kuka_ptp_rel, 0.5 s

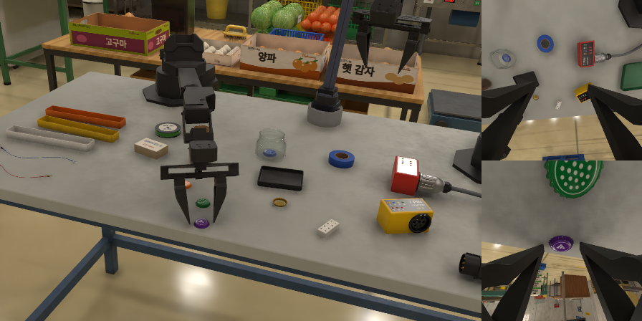R joints 36 66 26 0 55 0, 630 -48 15, 44 33 -84, -59 80 0, 45. L joints 52 2 79 -1 99 51, 288 182 274, 3 0 -100, 2 100 0, 66. Camera 1320 342 565, -80 -37 -47, -44 90 5

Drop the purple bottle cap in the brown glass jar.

R: PTP_REL {A1 -0.15, A2 1.63, A3 -3.29, A4 -0.17, A5 1.79, A6 -0.04}
R: GRIP(30.1)
